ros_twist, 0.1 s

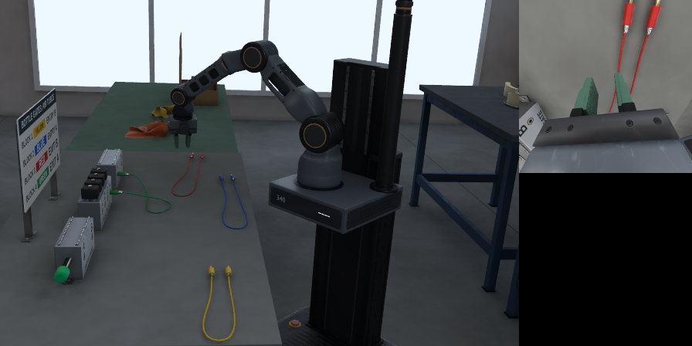R 172 -546 84, -10 -17 -98, -86 51 0, 30. Base. Camera 1536 1131 699, -69 -65 -32, -70 72 4

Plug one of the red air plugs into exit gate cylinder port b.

twist: {linear: {x: -0.172, y: -0.095, z: -0.071}, angular: {x: -0.06, y: 0.08, z: -0.64}}
gripper: {position: 0.030}
cmd_vel: {linear: {x: 0.000, y: 0.000}, angular: {z: 0.00}}
